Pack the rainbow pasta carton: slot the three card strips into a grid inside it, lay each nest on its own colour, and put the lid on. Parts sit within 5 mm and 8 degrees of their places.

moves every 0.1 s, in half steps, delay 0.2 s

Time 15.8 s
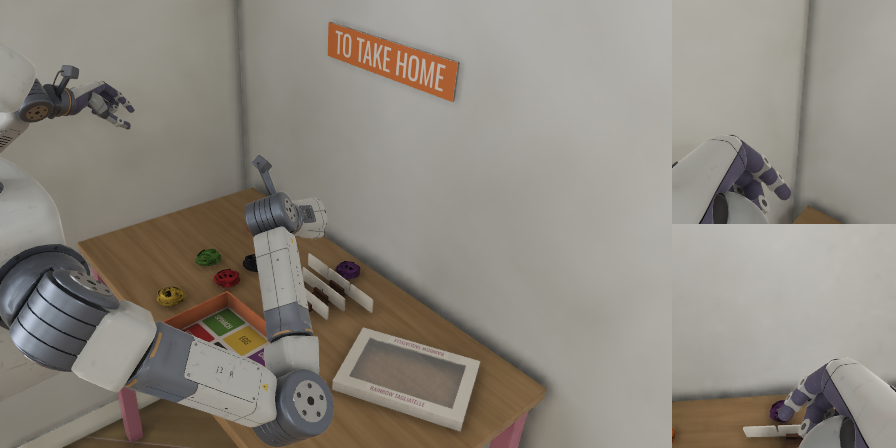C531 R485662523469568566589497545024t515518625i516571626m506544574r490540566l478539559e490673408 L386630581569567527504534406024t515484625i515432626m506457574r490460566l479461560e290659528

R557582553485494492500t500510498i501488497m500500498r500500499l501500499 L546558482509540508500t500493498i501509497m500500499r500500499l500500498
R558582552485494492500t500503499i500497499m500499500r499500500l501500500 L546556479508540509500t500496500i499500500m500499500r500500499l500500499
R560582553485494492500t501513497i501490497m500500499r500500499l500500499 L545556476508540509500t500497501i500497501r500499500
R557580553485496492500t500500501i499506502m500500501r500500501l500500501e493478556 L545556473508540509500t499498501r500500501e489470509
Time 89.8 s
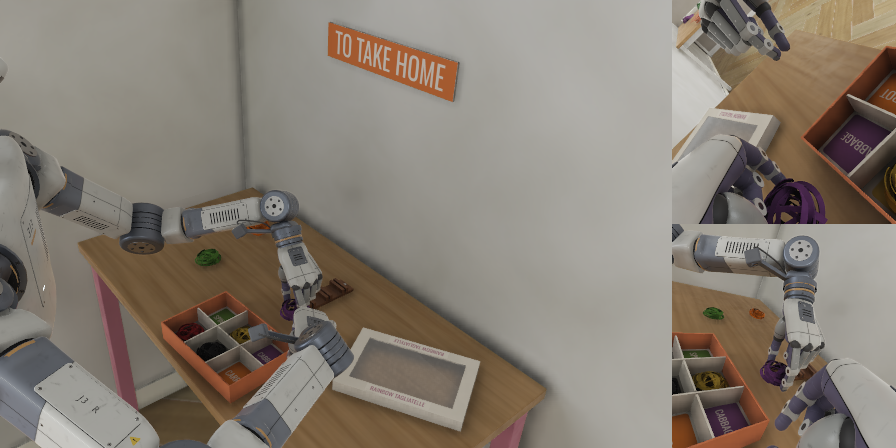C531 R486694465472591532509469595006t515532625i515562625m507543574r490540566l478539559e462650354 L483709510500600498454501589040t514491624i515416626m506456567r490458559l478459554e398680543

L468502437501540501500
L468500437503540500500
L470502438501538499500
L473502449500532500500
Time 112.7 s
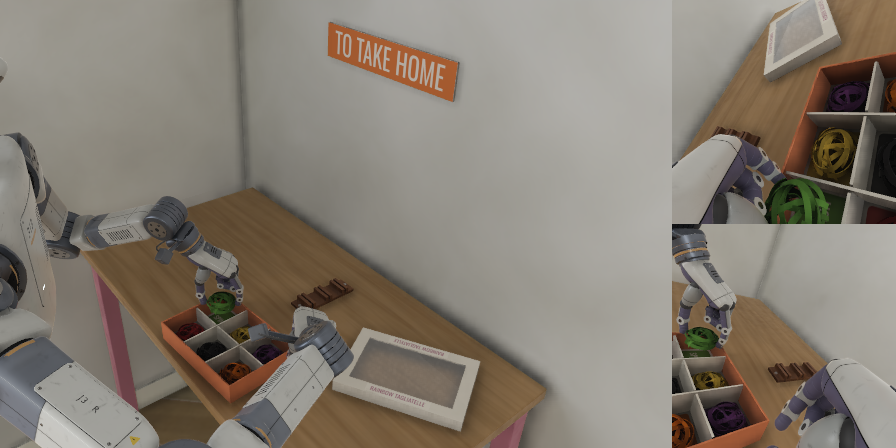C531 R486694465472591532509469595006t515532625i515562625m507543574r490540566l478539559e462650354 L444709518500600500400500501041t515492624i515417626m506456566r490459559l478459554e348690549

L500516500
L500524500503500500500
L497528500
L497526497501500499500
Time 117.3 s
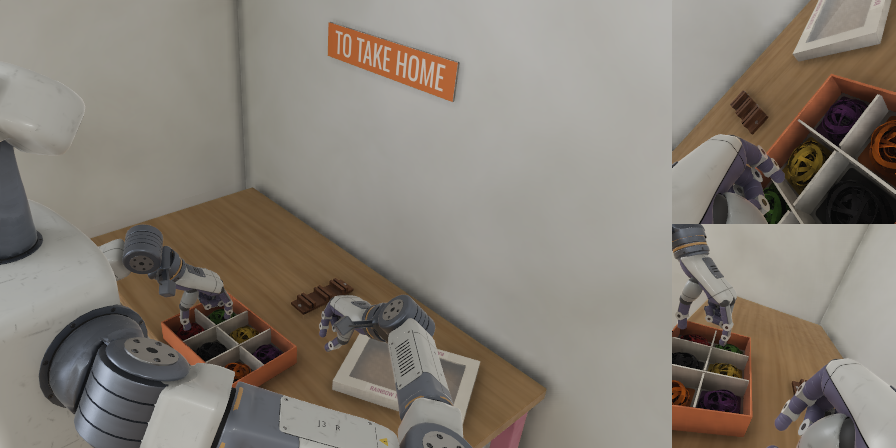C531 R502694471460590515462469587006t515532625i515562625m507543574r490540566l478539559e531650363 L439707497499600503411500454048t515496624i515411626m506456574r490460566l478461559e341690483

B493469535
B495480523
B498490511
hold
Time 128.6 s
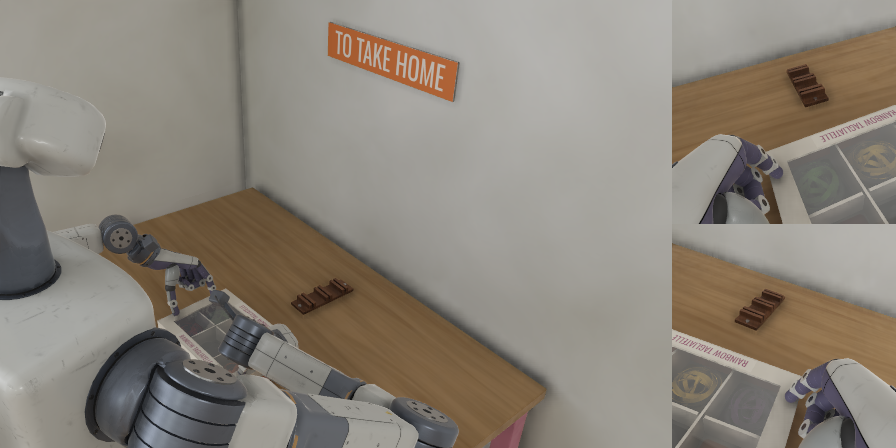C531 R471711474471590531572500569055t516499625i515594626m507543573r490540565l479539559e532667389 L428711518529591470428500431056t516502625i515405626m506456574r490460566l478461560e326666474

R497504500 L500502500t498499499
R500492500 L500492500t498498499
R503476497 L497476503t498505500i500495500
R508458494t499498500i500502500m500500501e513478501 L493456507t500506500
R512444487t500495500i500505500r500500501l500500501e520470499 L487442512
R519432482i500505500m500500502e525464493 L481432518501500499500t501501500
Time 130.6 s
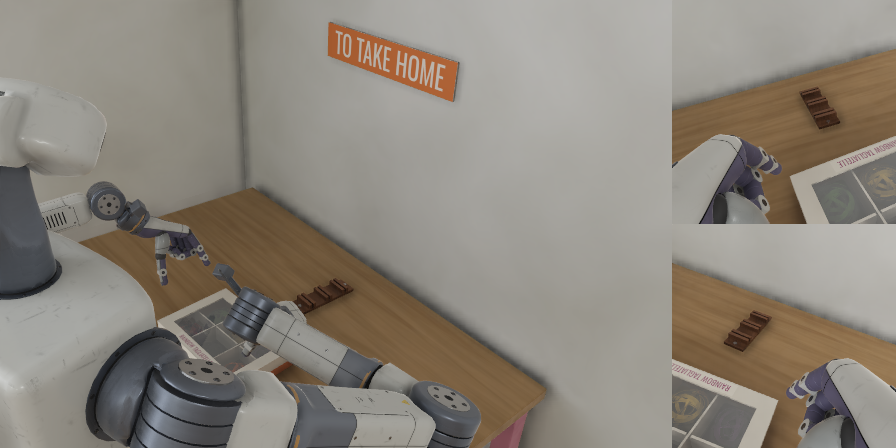C531 R475693470472591531572499569062t515494625i515600626m507543575r490540566l478539559e538658388 L424693523530591471428501430063t515506624i515400625m506456574r490460567l478461560e322657477

done
